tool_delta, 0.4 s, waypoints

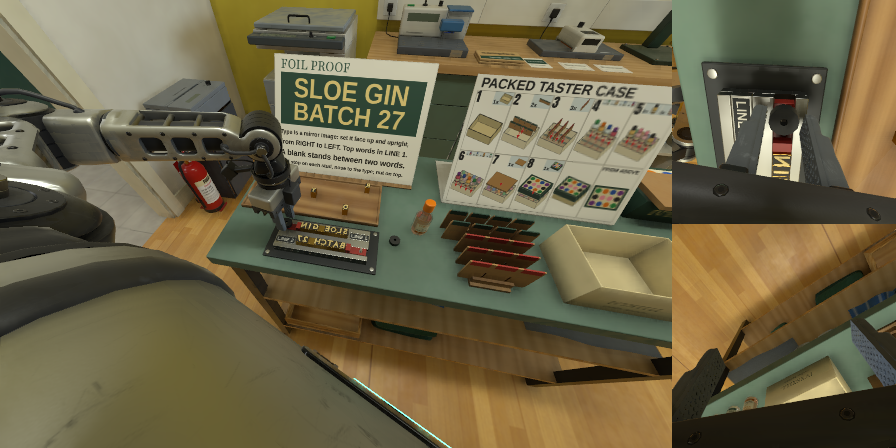R 418 197 -43, 0 100 0, -85 0 52, 110. L -118 403 329, 0 100 0, 36 0 93, 30. Base. Head 31 52. Camera 453, 0 79 62, 100 0 0

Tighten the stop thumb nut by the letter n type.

R500500500 L500500507500500465470 B500500500 E500500
